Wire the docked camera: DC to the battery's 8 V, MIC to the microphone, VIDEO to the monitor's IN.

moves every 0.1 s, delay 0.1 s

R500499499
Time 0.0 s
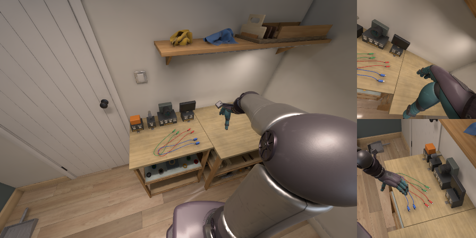C543 R565619372500600500503500600096t515488623i521606624m504606625r487607622l472604602e540534267

Rm500498500
Ri498500500m500481499r500489501l500498501
Ri496500500m500456485r500458494l502476507
R501500499i495500500m502444462r502436467l506446496
Ri496500500m502457456r503447447l507438468
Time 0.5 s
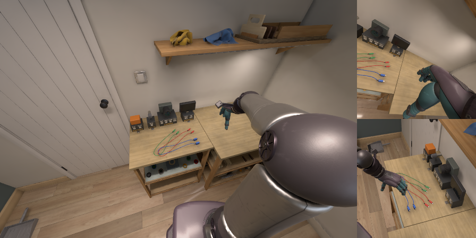C543 R565619372500600500503500600081t515488623i518606624m504563611r488565615l474579609e540534267

Rm502480467r502475452l504460454
hold
Rm500498493l501500485
Rm500500495r500500498l501500497
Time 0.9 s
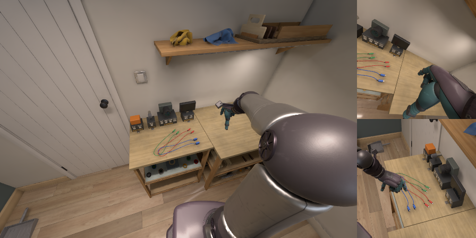C543 R565619372500600500503500600071t515488623i515605624m506543578r490540567l478539564e540534267

Rr500500499l501500498 B504501504
B514505513
Rl500500498 B528510527
Rl500500498 B542515539
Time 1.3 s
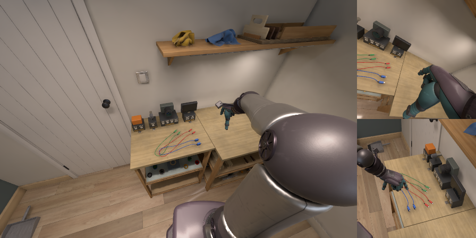C543 R565619372500600500503500600072t515488623i515605624m506543574r490540567l479539562e540534269

B552519548
B557522554
B558523556
B556521554
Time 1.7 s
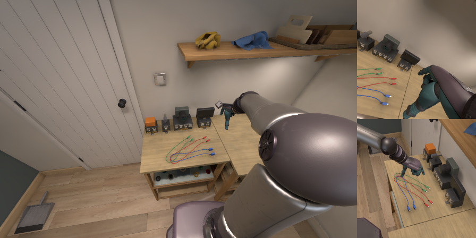C543 R565619372500600500503500600072t515488623i515605624m506543574r490540566l478539560e540534267

B550518547
B540514538
B527510526
B513505513
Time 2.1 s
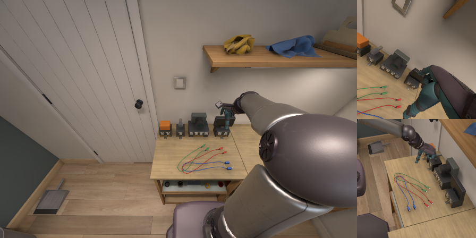C543 R566619371500600500503500600072t515488623i515605624m506543574r490540566l478539560e541534266

hold
hold
hold
hold
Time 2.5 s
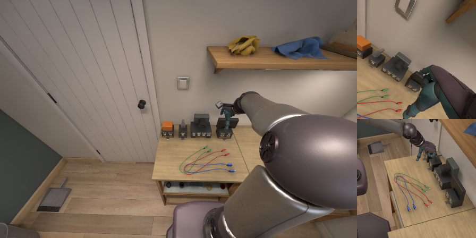C543 R565619372500600500503500600072t515488623i515605624m506543574r490540566l478539560e540534268

hold
hold
hold
R502504499500503500500t500503501i500494501
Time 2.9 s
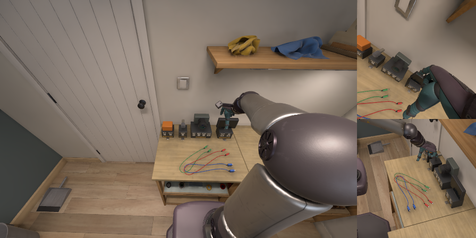C543 R565619372500600500503500600072t515488623i515605624m506543574r490540566l478539560e540534268

R504510499500507500500t500512501i500483499
R506517499501514501500i500484497
R507521499501519501500t500512500i500486491
R508523499502523501500t500509496i501487484
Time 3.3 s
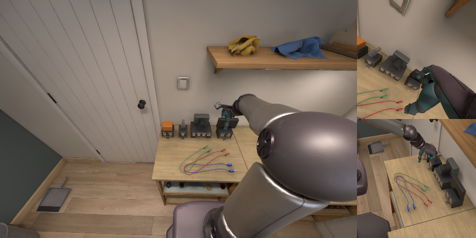C543 R567624372499600500515500599050t515500624i515587621m506543574r490540566l478539560e540534269

R509524499502524501500t500511490i501489487
R508524499502525501500t501512483i501490491
R508524499501525502500t501509486i501491498
R508523500501525501500t501511491i501488500
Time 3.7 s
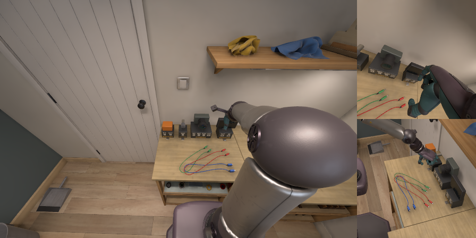C543 R570632372498600502541499591029t517514610i517573607m506543574r490540566l478539560e537535273

R509524499501525501500t500511497i501489501
R509524500502525501500t501510499i501495500
R508523499502526501500t501509499i501496499
R508523499502526501500t501506499i500498499
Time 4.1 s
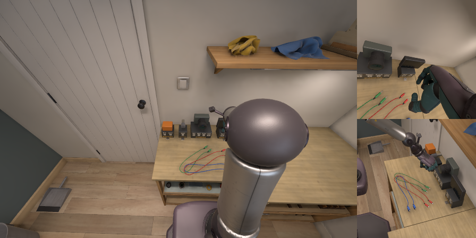C543 R572640372497600504565499576012t517526607i518563608m506543574r490540566l478539560e529537281

R508523499501526501500t500504500i500499500
R509523499501525501500t500502498i501492497m500500499r500500498l501500498
R509524499501525501500t500500501i500499500m500500501r500500499l501500499
R509524499502525501500t501505498i501494497m501500500
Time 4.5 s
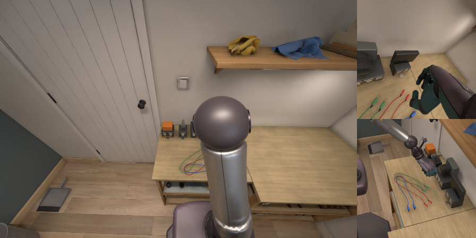C543 R575647372498600506584499554005t518530605i519558606m506543573r490540565l479539559e518543291

R508524499502525501500t501515494i502489494m500500498r500501498l500501498
R508524499502525502500t500501500i500503501m500501500r500500501l500500501
R508523499501525501500i499506503m500500501l500500501
R509524499501525501500m500500502
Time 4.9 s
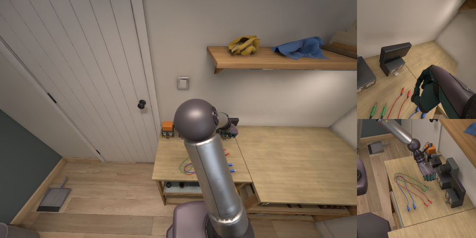C543 R577655372498600508596500529001t518535605i519558606m506544573r490540566l479539559e509552301

R509524499501525500500
R509524499501525500500t500499501
R508524499501525500500
R508524499501525500500
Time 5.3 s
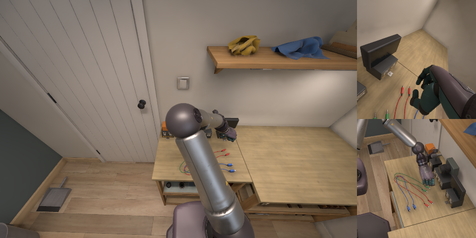C543 R580663372500600510600500500005t518532606i518561608m506543574r490540566l479539560e503562310

R508524499501525500500
R508524499501525499500
R508524499501525499500
R507524499501525500500
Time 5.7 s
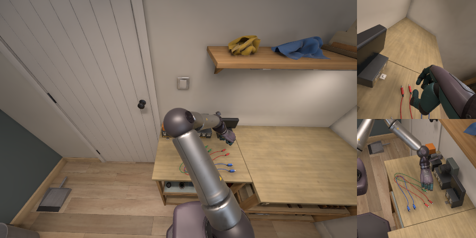C543 R583671372504599510596499472005t518532607i518561608m506543574r490540566l479539560e501573319

R506524500501525500500
R505524500501525500500
R505525500501525500500
R504525499501525500500
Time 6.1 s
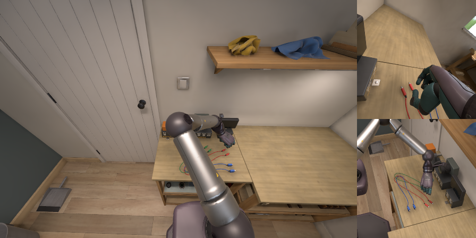C543 R584679373507599510584499446005t518532607i518561608m506543574r490540566l479539560e502583326

R504525499501525500500
R503525499501525500500
R502525499501525500500
R502527499501525500500
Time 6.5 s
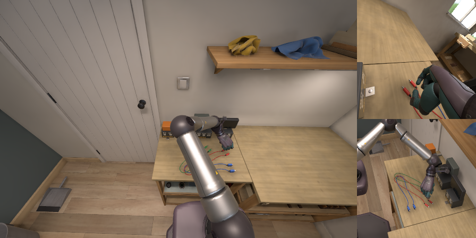C543 R585688372510599508566499425005t518532607i518561608m506543574r490540566l479539560e506593332

R501527499501524500500
R501524500501519500500
R500518499500513500500
R500510499500507500500
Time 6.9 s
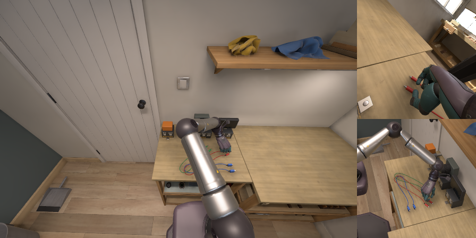C543 R585696372512599506546500411005t518532607i518561608m506543574r490540566l479539560e511601337

hold
R501501499
hold
hold
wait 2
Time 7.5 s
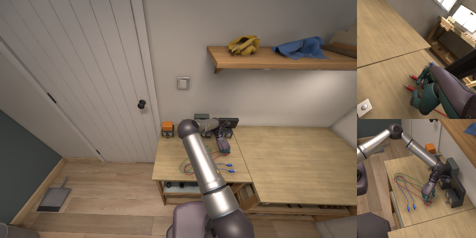C543 R585697372513599506544500410005t518532607i518561608m506543574r490540566l479539560e512602337

R501499499
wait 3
R501502499
R501503499
R500505500
R500505500
R500506500501499500500
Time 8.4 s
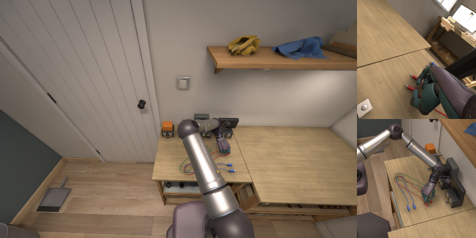C543 R585698372513599506544500410005t518532607i518561608m506543574r490540566l479539560e512603338

R500506500
R500505500
R499505501
R499505502
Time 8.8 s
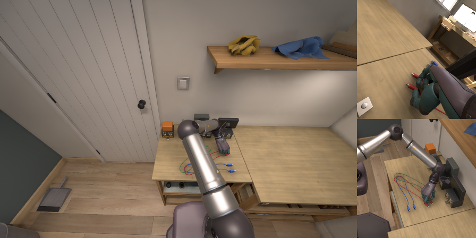C543 R585700373513599507545500411005t518532607i518561608m506543574r490540566l479539560e512604338

R499505502
R500504501
R500503500
R500502500
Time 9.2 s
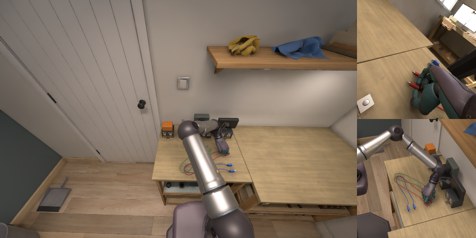C543 R585702374513599507545500411005t518532607i518561608m506543574r490540566l479539560e512605338

hold
R500502500
R500502500
R500502500
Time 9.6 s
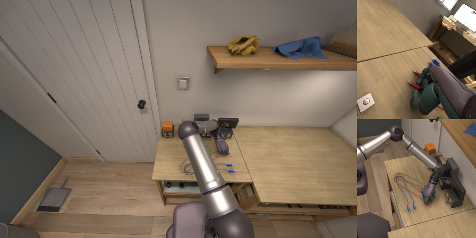C543 R585703374513599507545500411005t518532607i518561608m506543574r490540566l479539560e512606338

R500502501
hold
R500502500
R500502500
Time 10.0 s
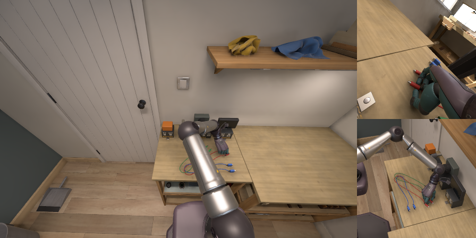C543 R584703374513599507545500411005t518533606i518561608m506543574r490540566l479539560e513606338

R501500499
R500499499
hold
hold
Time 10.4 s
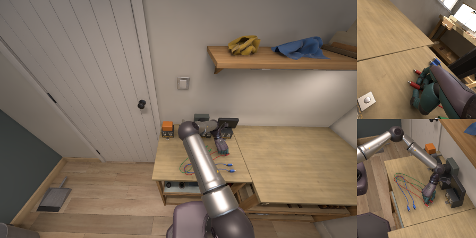C543 R584703374513599507545500411005t518533606i518561607m506543574r490540566l479539560e513606338

Ri499501501
R501500499
Rt499500500i500499500
Rt500505500i501495500
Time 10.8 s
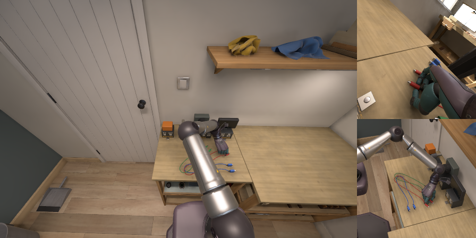C543 R584703374513599507545500411005t518532606i518562608m506543574r490540566l479539560e512606338

hold
R500501500i500495500
R500501500t500502498i500496498r500500499l500500499
Rt501510493i502489493m500500497r500500497l500500498
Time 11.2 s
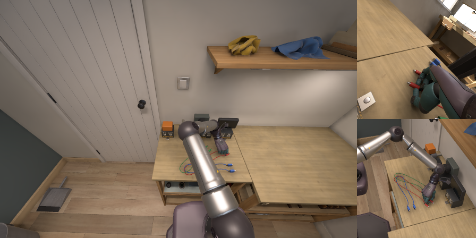C543 R584703374513599507545500411000t517535607i518559608m506543574r490540566l479539560e513606339

Rt503518488i504482487l501500497
Rt503519488i504482487m500500497r500500497
Rt503519489i504481488m500500497r500500497l501501497
Rm500500497
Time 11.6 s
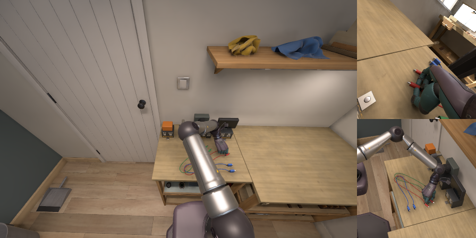C543 R584704374513599507545500411000t518537605i519557607m506543571r490540563l479539557e513606338

Rm500500497r500500497l500500498
Rm500500497r500500497l500500498
R501500499
R501499499m500500497r500501497l500501498
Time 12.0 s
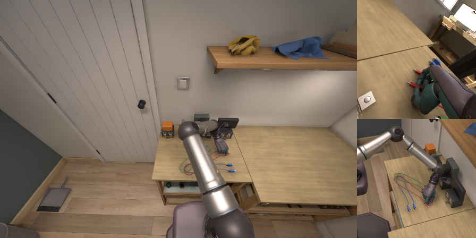C543 R584703374513599507545500411000t518537605i519557607m506543567r490540559l479540554e513606338

R501497499
R501494499m500500497l500501498
R501486499500499500500
R499476499500497500500m500501498r500501499
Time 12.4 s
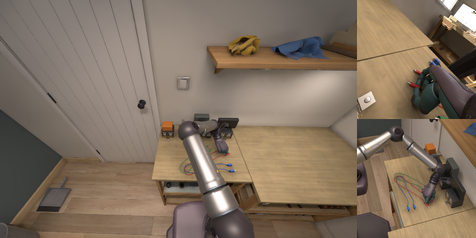C543 R584702374513599507545500411000t518537605i519557607m507543564r490541557l478541552e512605338

R493463499500493500500
R482456499500490500500
R464462499500486500500m500501500r500502499l500501499
R447474499500484500500
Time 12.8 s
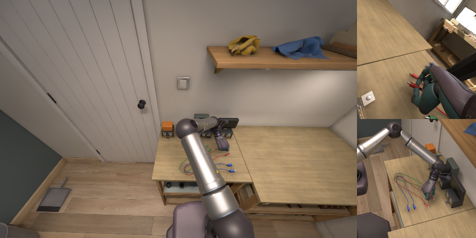C543 R581691374512599508552500414000t518537605i519557607m506544563r490542556l478541551e506596333

R435488499500483500500
R429496499500483500500
R428501498500482500500
R428501498500482500500
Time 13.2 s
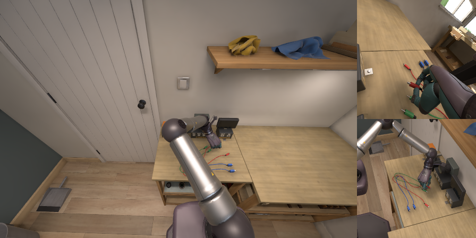C543 R561687375511599510567500426000t518537605i519557607m506545563r490543556l478542551e492590323

R429502498500482500500
R429501499500483500500
R428502499500483501500
R428501499500483501500
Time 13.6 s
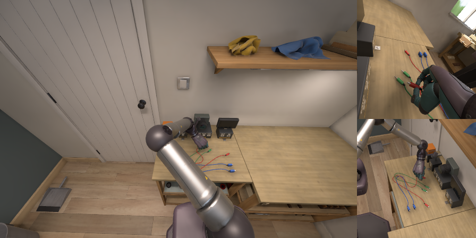C543 R537687374509599512581500441000t518537605i519557607m506545563r490543556l478542551e480589312

R428501499500482501500
R429501499500482500500
R429501499500482500500
R429501499500482500500
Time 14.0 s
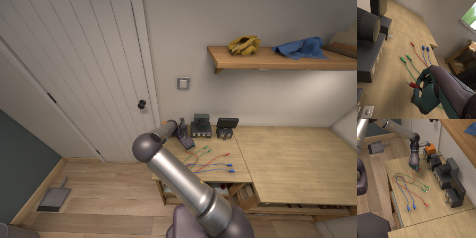C543 R513688374506599513591500458000t518537605i519557607m506545563r490543556l478542551e473589302

R428501499500482500500
R429502499500482500500
R430504502500483501500e485516484
R436506506500485501500
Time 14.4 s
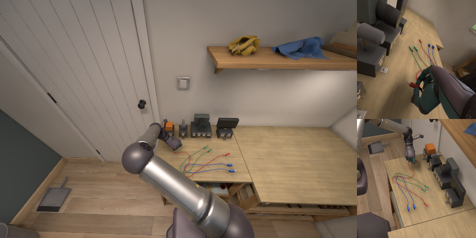C543 R490689375503599514597500477000t518537605i519557607m506545563r490543556l478542551e467592295

R451510513500488501500
R467513518500491500500
R484512518
R494509514
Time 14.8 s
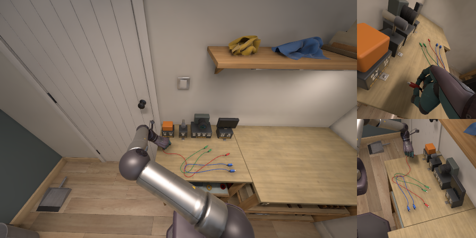C543 R474692379501599514600500491000t518537605i519557607m506545563r490543556l478542551e466600297

hold
hold
hold
hold
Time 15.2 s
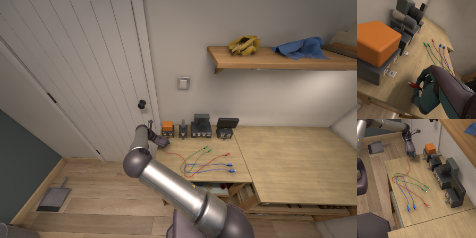C543 R473694382501599514600500492000t518537605i519557607m506545563r490543556l478542551e466602299

R501499503
R501500508
R501500515
R501501521501500500500
R501501525
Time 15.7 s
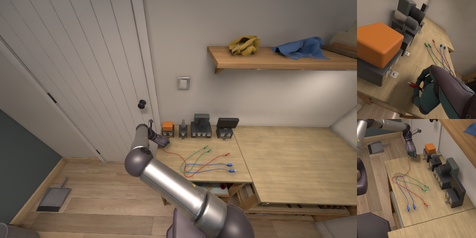C543 R473694385501599514600500492000t518537605i519557607m506545563r490543556l478542551e468604302

R502501526
R502500524
R502499520
R501499515
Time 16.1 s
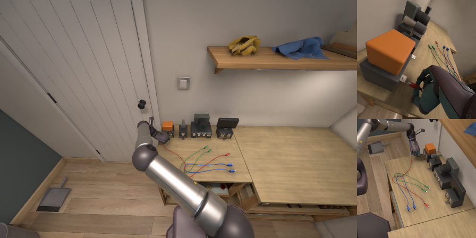C543 R473695393501599515600500492000t518537605i519557607m506545563r490543556l478542551e471609309

R501499510
R500499506
R501499504
R501499503i504481486
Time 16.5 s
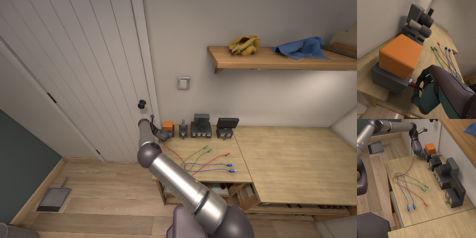C543 R473695397501599515600500492000t518537605i519557607m506545563r490543556l478542551e473611312

R501499504
R501499504501501501500
R501498505501502501500
R500498504
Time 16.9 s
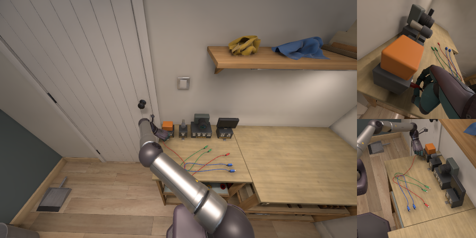C543 R473695398501599515600500491000t517537605i519557607m506545563r490543556l478542551e474612313

R500498503500501500500
hold
hold
hold
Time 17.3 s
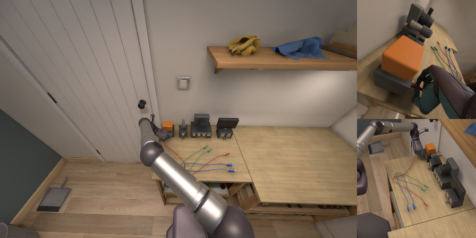C543 R473695399501599515599500489000t517537605i519557607m506545563r490543556l478542551e475613314

R501498503501501500500
R501497505501502500500
R501497506500503500500
R501497507
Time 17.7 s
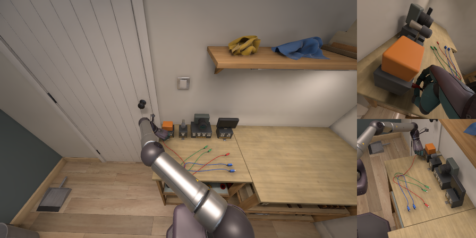C543 R473695399502599515599500487000t516537605i519557607m506545563r490543556l478542551e475614315

R500498507500502500500
R501498507500503500500
R500498506
R500497507501503501500
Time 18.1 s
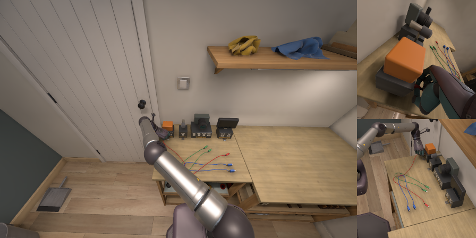C543 R473695400502599514599500484000t515537605i519557607m506545563r490543556l478542551e478617318

R500497508501503501500t506518490
R500497509t505518488i504481487
hold
R500497507
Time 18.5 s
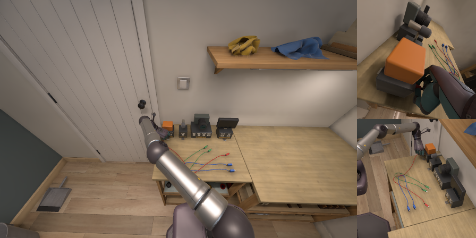C543 R473695402502599515598501481000t512538604i519557608m506545563r490543556l478542551e479619320

R500497503500498500500
R501497499500495500500
R501498496500493500500
R502498493500492500500
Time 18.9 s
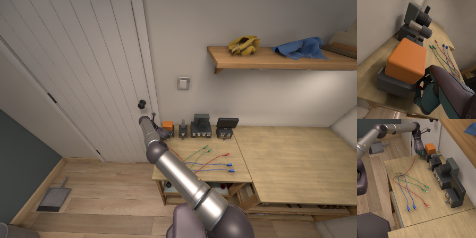C543 R473695401502599515599501484000t513538605i519557608m506545563r490543556l478542551e478616318

R502498493
hold
hold
hold
